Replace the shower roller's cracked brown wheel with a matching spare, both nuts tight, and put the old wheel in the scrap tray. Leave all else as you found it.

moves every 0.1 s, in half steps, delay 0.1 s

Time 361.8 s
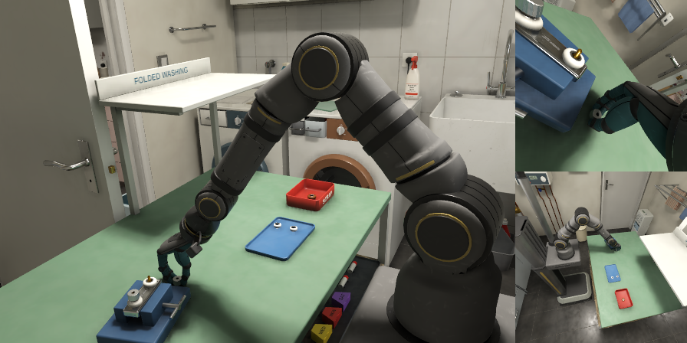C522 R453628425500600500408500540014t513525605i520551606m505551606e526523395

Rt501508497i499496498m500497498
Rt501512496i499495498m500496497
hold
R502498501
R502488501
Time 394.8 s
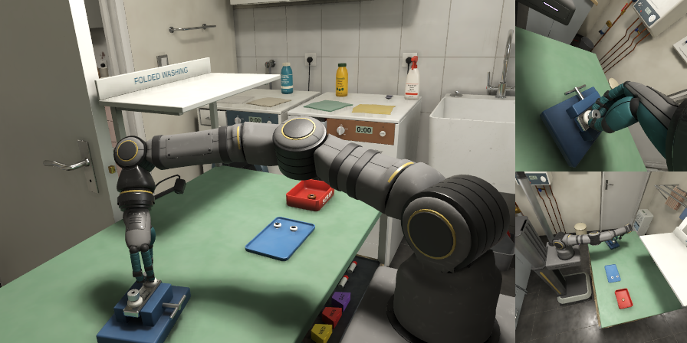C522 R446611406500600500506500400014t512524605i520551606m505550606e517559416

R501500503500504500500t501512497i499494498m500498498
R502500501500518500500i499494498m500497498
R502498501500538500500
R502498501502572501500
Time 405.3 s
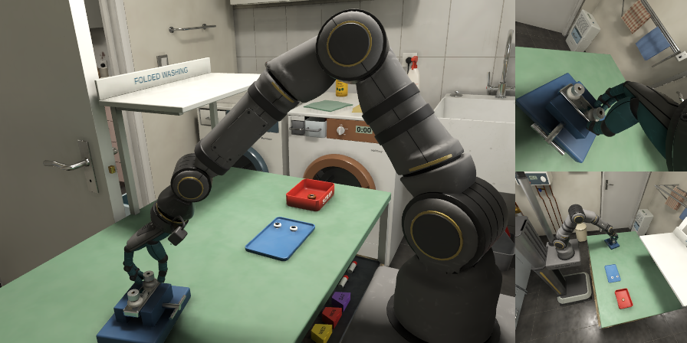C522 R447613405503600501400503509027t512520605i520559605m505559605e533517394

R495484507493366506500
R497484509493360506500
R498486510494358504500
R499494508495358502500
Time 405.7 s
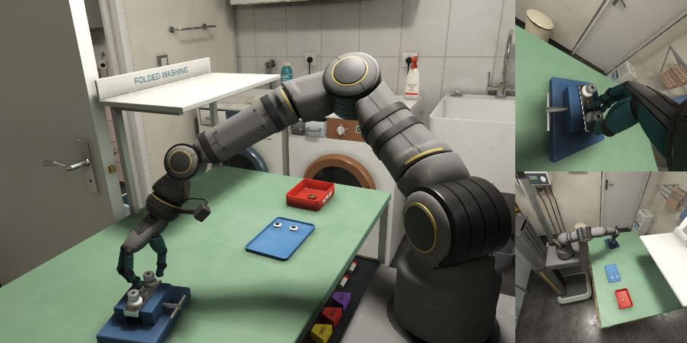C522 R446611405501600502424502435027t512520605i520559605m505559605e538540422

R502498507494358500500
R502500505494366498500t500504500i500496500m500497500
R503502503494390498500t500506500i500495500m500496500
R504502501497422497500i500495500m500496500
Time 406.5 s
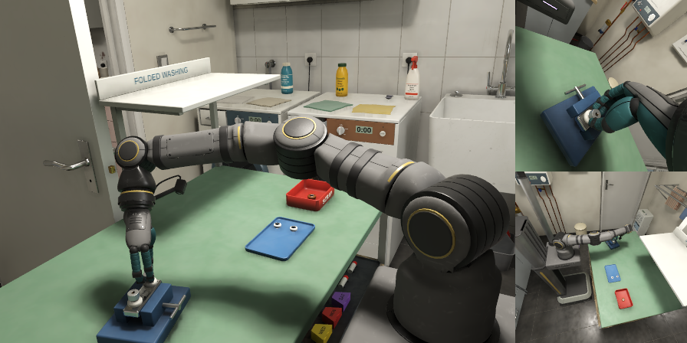C522 R446611406500600500506500400014t512526605i521552606m505552605e518559416

R502500501t501503499i499498499m501500500
Rt501509498i499497499m500499499
Rt501513497i499494499m500498499
Rt501510498i499495499
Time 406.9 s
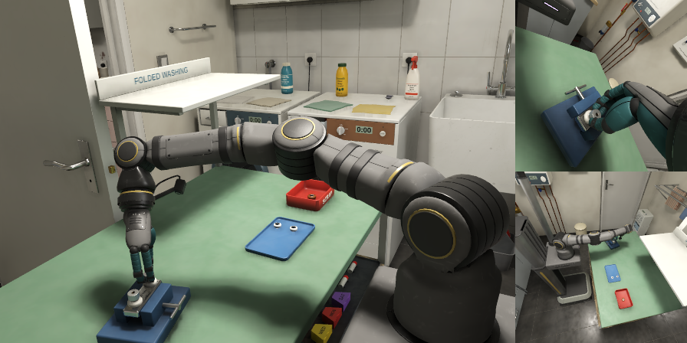C522 R446611406500600500506500400012t512527605i520551606m505552605e517559416

R502500501500508500500m500497499
R500500500500522500500i499495498
R500500500502552501500
R500500500502586501500e586456551
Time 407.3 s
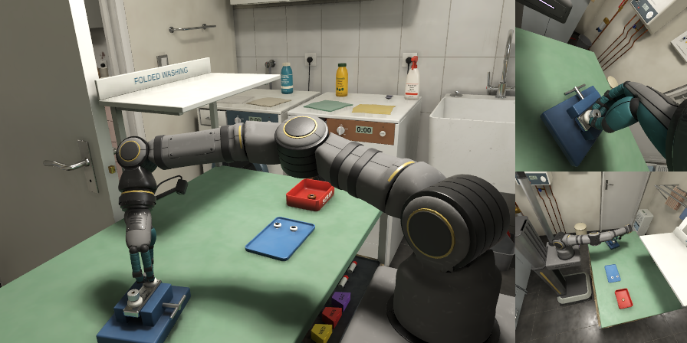C522 R446611406500600500500500400012t512527605i520551606m505552605e518558416

R502498501502616501500
R502498501499632502500t502510497
R502500501497640501500t502511496i499494498m500496498
R502500501497642501500t502512496
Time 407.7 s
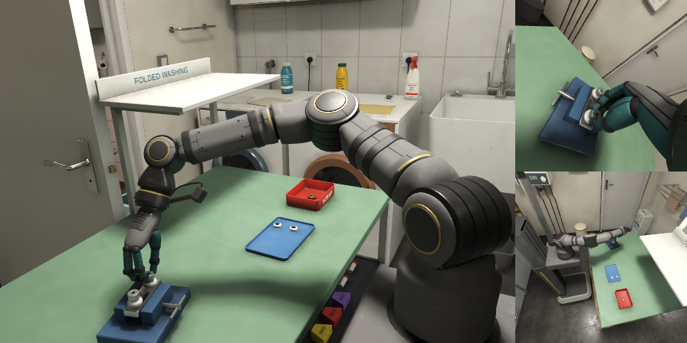C522 R446611406501600501437501422012t512527605i521551605m506552605e536546424

R501502498497644501500m499495498
R501504498500644500500
R502502501499634502500t505512497i498495499
R501498503501618503500e453400325
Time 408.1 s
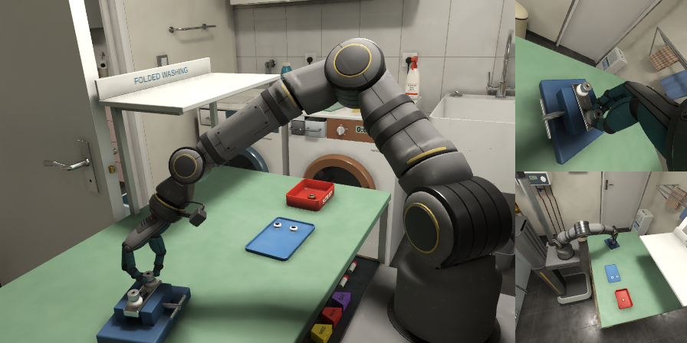C522 R446612405503600500401503487010t509528604i521548605m505553605e537524407

R500494506500604504500
R499494508501598503500e456462347
R499494508501602503500e457484363
R499492508504606501500
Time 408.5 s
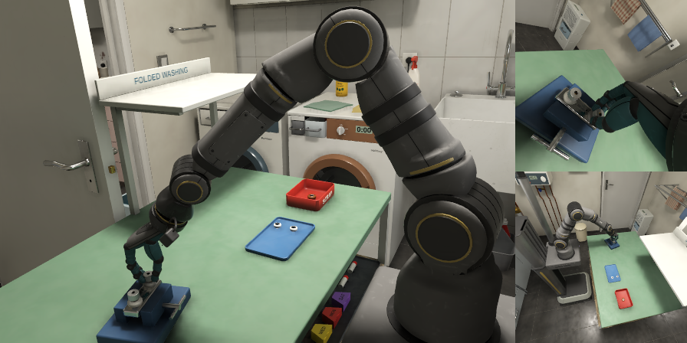C522 R446612405501600498409502541010t511529604i520549605m505554605e530515383

R498492510504618501500
R500492511506630500500
R502492511506638500500t502509497m500489495
R502494507507642498500m500492496
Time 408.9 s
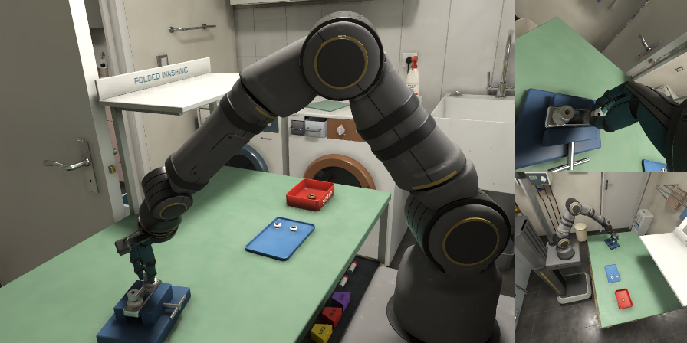C522 R446611405500600498444502583011t513528605i521550606m505553605e525517372

R501496503504644500500t503513496m500496498
R498496499503644499500m500499500
R498498499503636499500
R498498499501626496500t505512497m500499500
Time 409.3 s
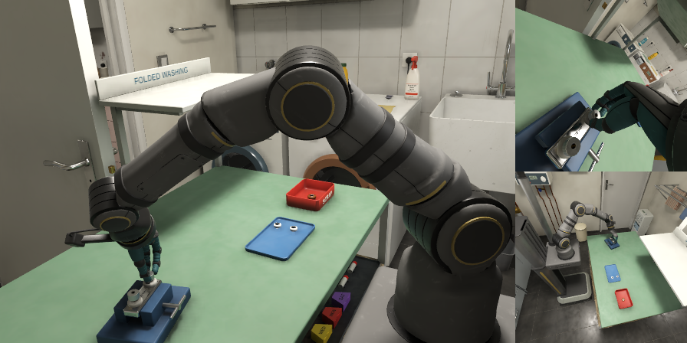C522 R446611406499600499518501598011t510525605i520550606m505549604e515526367

R500500500501598496500t504505499i500498499
R500500500499566497500t503499500i500501500m500500499
R501502498499532497500t502498500i500502500m500500499
R501502498498502499500t502498500i500503500m500501499
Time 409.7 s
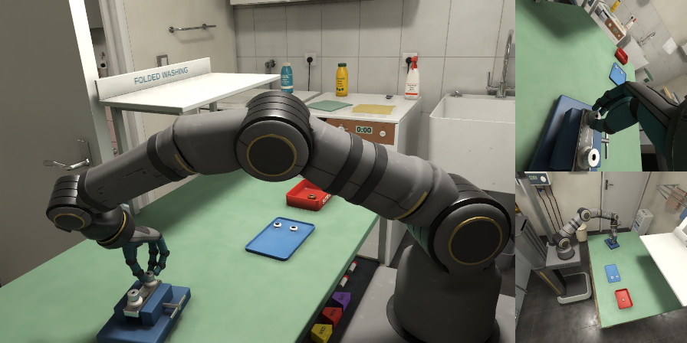C522 R446611406500600500565500576015t509523605i520550605m505551604e504540369

R501502498500466500500t502498500i500503500m500502500
R501502498500432500500t501496500i500505500m500504500
R500500500500400500500t501495500i500508500m500508501
R502498501500378500500t502497500i500506500e569410493
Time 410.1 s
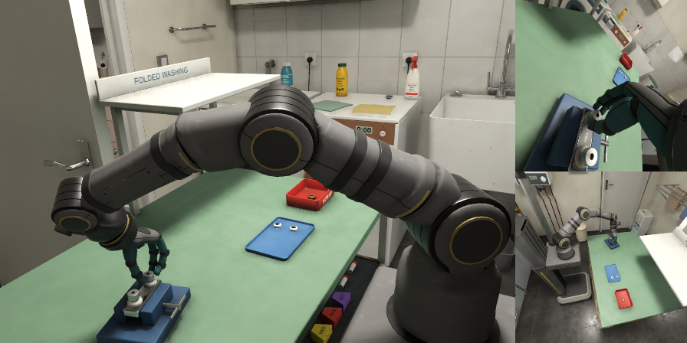C522 R446611406500600500543500590023t511520605i520556605m505555604e508534367

R502498501500364500500t502499500m500503501
R503498499500358500500t501501500m500501501
R501500496500356500500
R501500496500358500500
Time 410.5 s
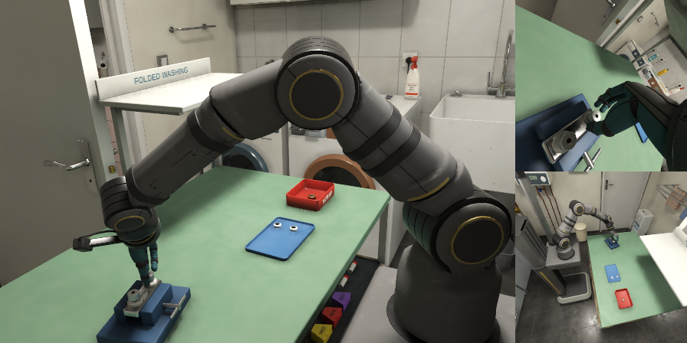C522 R446611406500600500471500596027t512519605i520559605m505559605e520521368

R503500497500366500500
R503500499498376499500
R502500501497386501500
R500500504497396501500
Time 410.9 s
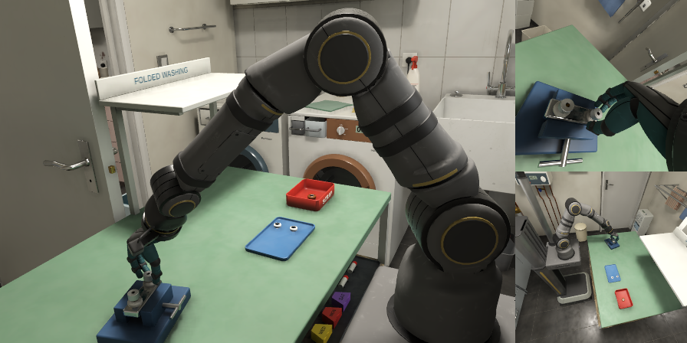C522 R447612405502600500416502554027t512519605i520559605m505559605e528515378

R498498506499404504500e548516637
R498494506499408504500
R495494502497398503500e556566667
R495490502497388503500
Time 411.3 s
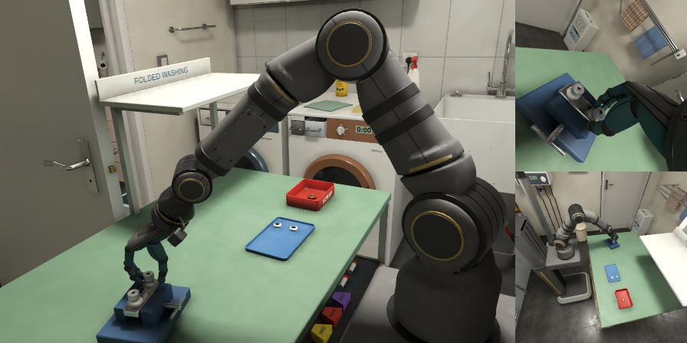C522 R447613405502600501401502512027t512519605i520559605m505559605e533517393

R495486507494396504500
R497484509493418506500
R498488510494450504500
R500494506497474503500
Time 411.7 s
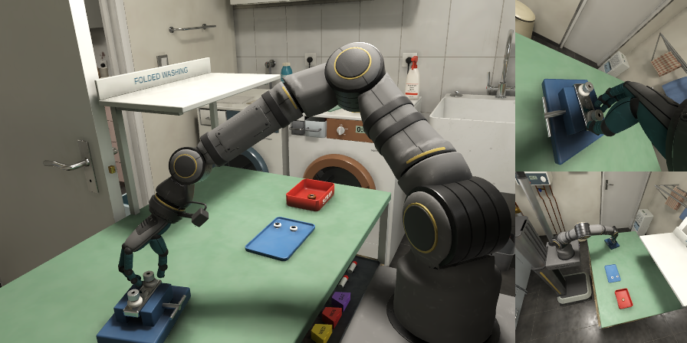C522 R446611406500600501409501458027t512519605i520559605m505559605e540533418

hold
hold
hold
hold
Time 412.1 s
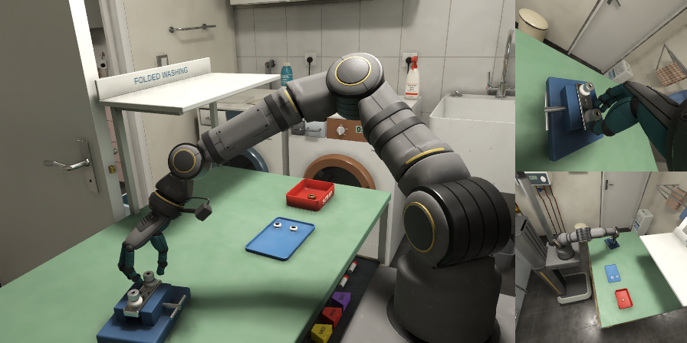C522 R446611406500600500411500454027t512519605i520559605m505559605e541535420

hold
R500500500
R499500497t500505500i500497500m500497500
Rt500507500i500495500m500495500
Ri500495500m500495500
R500500500t500506500i500495500m500495500
Rt500501500i500495500m500495500
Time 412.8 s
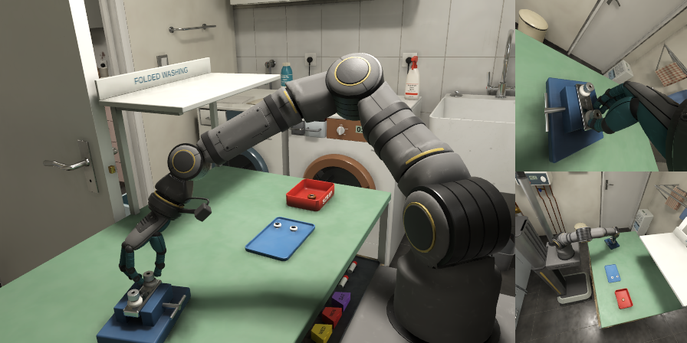C522 R446611406500600500411500454017t512524605i520554605m505554605e541535420

Rt500500499i500495500m500495500
Ri500494500m501500500
Rt500504499i500499500m500499499
Rt501514496i499496498m500495497
Rt502521494i498493497m499491496
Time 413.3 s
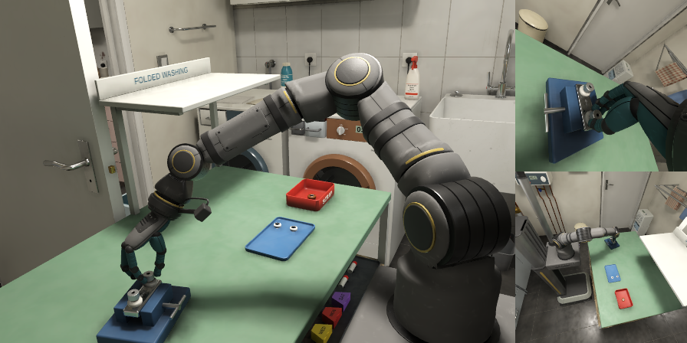C522 R446611406500600500411500454012t512526604i520550605m505552605e541535420

R500500500500502500500t502521493i498492496m500491496
R500500500500514500500t502519493i498492497m500491496
R499500502500528500500t502521492i498491496m500489495
R499500502500540500500t501518493i498493497m499490496
R499500502500546500500
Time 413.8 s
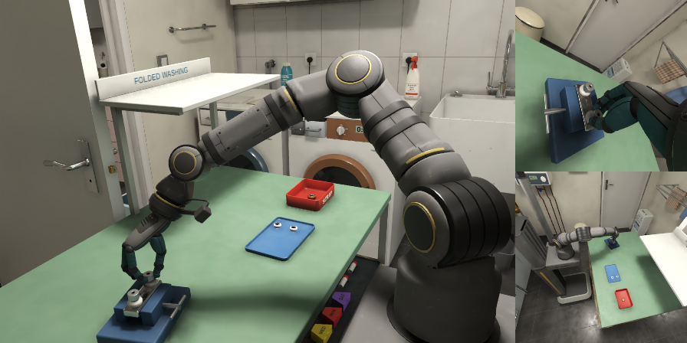C522 R446611406500600500409500459011t513527604i520549605m506552605e541533419

R499500502500548500500i499493498
R499500502500548500500
R499500502500548500500t504519493
R499500502500548500500t505522492i498492497m500488495
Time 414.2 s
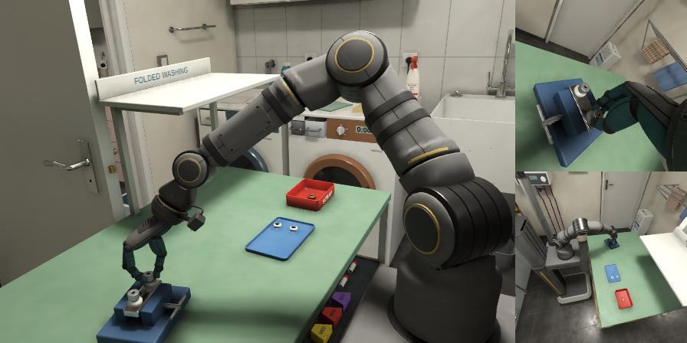C522 R446612405500600500402500482010t510527604i520548605m505552605e539525410

R499498502500548500500t506524491i498491497m500487494
R499498504500548500500t508525490i497491496m499486493
R500498504500550500500m499485493
R500498504500550500500t510525490
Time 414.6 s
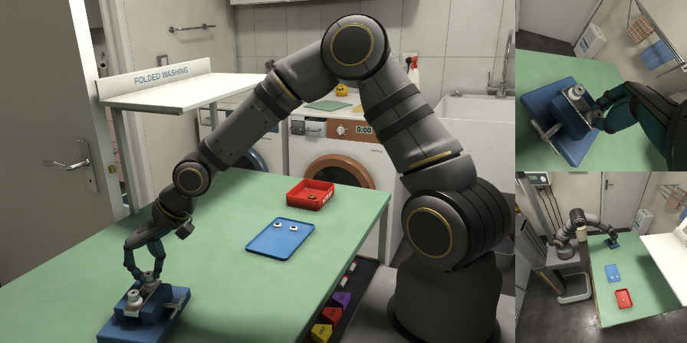C522 R446612405500600499401500511009t508528604i520548605m505552605e534517395

R500498504502550501500
R501498503502548501500
R501498503502548501500t512525490i498490496
R500498504500550500500
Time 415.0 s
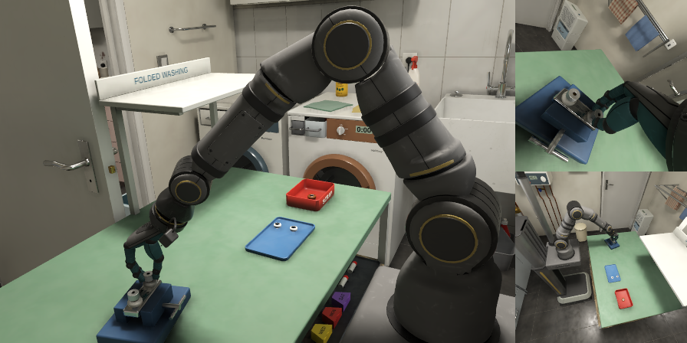C522 R446612405500600499406500533010t507528604i520548605m507552606e531515384

R502498505501550498500t513525490m497484492
R502498505501550498500
R502498505503550499500t515525490
R500498504502548501500
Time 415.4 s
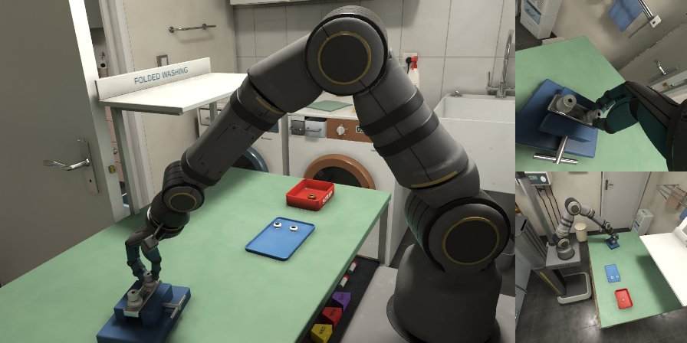C522 R446612405500600499417501556009t507529604i520549605m505552605e527516372

R502498505502536501500
Rt501519491i498490496m500482491
Rt494509495m500487494
hold
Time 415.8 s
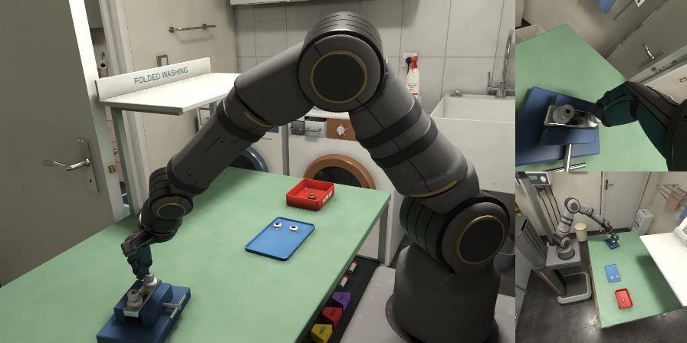C522 R445612406499600500431500572000t523543599i519546604m507550605e524518364

Rt493510495
Rm499487494
R508496501i498489496
R508486501
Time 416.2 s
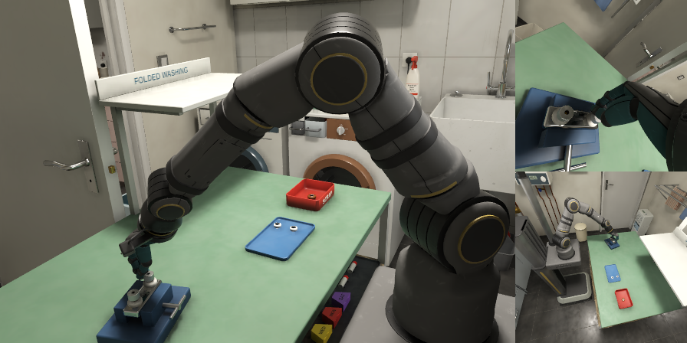C522 R445612406499600500431500573000t523544599i519546604m507550605e524518364

R510474502
R513452500501496498500m497487494
R516436497501492498500t495508496
R522426493500482500500t494503499i499492497m498491496
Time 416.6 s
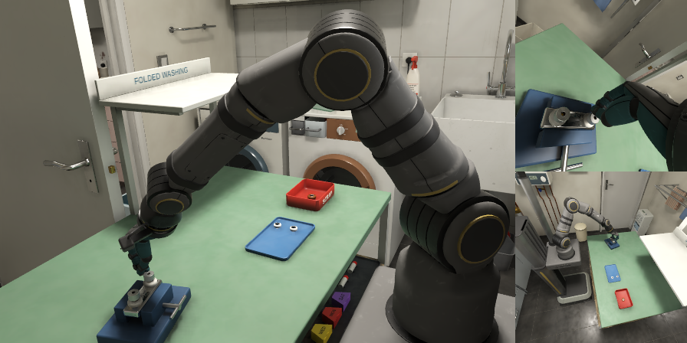C522 R446607406500600500431500572000t521543600i519548605m506543603e527515365

R526424493498472499500t493493503i500497499m500506503
R533422491498462499500t492481505i501507500m501517505
R540422489498456499500t493487504i500502500m500510504
R540420489500452500500t497486502i500507500m500510502
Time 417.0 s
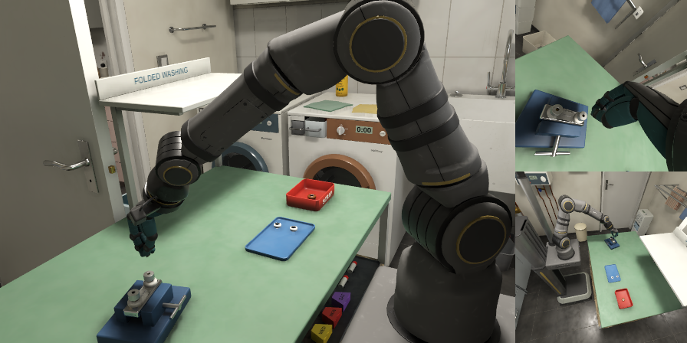C522 R450596404500600500421500562004t515533603i520550605m505549604e539509370

R540422489500452500500t499496500i500502500m500502500
R536430490500458500500t500492500i500507500m500507500
R531440490500464500500t500498500i500501500m500501500
R524456492500472500500t500493500i500506500m500506500
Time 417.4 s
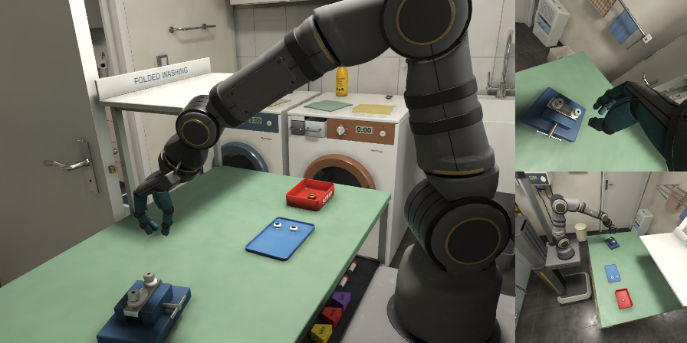C522 R456584403500600500409500541020t513523604i520556605m505556605e551506372

R517468495500480500500t500490500i500510500m500510500
R509482499500488500500t500486500i500514500m500514500
R504490500
hold
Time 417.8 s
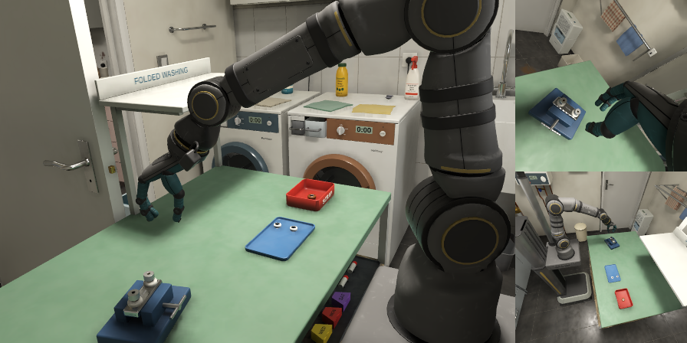C522 R459579402499600500405499531038t513515604i520565606m505565605e554506372

hold
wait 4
R499500504
hold
hold
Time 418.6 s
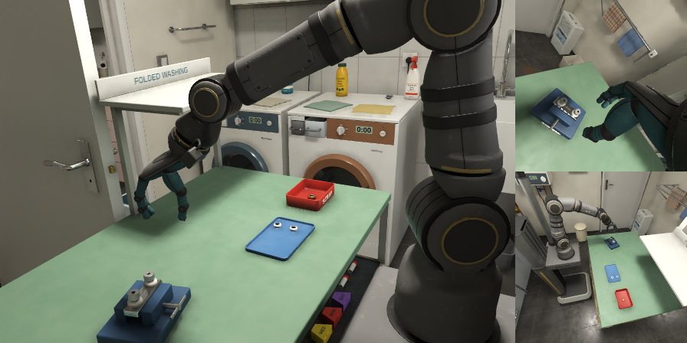C522 R459579401500600500405500530049t513508604i520570605m505570605e555506372

hold
R501500503
hold
hold
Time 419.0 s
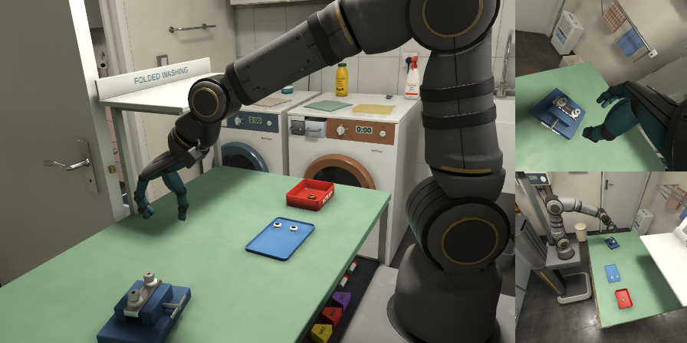C522 R459579402500600500405500530049t513508604i520570605m505570605e555506372

R499500502
hold
hold
hold
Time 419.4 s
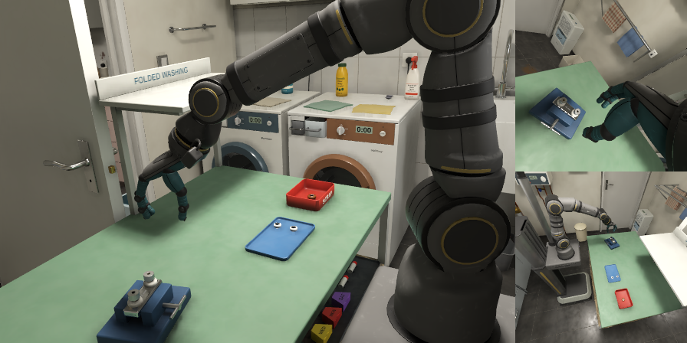C522 R459579402500600500405500530049t513508604i520570605m505570605e555506372

done
